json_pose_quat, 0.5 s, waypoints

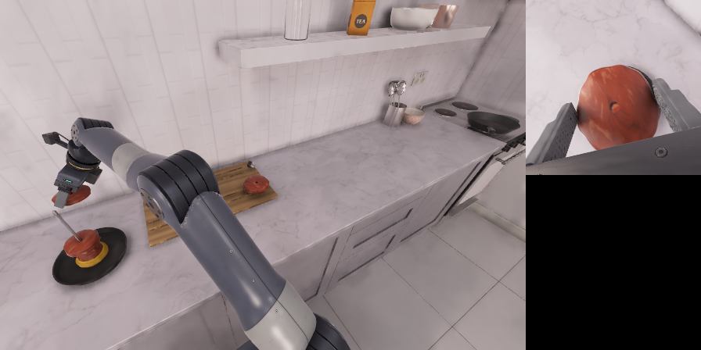R 658 391 278, 22 60 -77, 94 -35 -1, 79. Base. Camera 18 115 701, 69 -36 -63, -46 -89 0
{"arm": {"position": [0.658, 0.391, 0.278], "rotation": [0.196, -0.774, -0.534, -0.278], "gripper": 0.079}, "base": [0.000, 0.000, 0.000]}

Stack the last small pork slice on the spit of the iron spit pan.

{"arm": {"position": [0.646, 0.445, 0.264], "rotation": [0.197, -0.773, -0.534, -0.279], "gripper": 0.078}}
